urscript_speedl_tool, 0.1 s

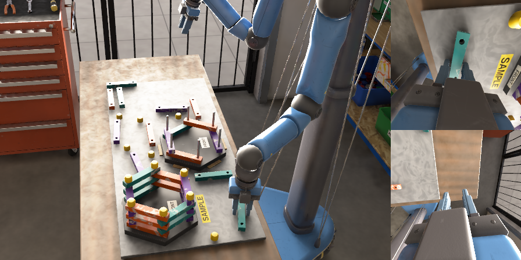R -13 906 1855, -26 96 11, -34 -20 92, 32. L 193 1113 1006, 0 100 0, -100 0 5, 32. Base. Camera 2020, 3 62 78, 100 -4 0

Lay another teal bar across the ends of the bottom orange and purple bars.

speedl(in_tool([0.000, 0.000, 0.000, 0.00, 0.00, 0.00]), a=5) # right
rq_move(168) # right
speedl(in_tool([0.000, 0.000, 0.000, 0.00, 0.00, 0.00]), a=5) # left
rq_move(255) # left
set_base([0.000, 0.000, 0.00])
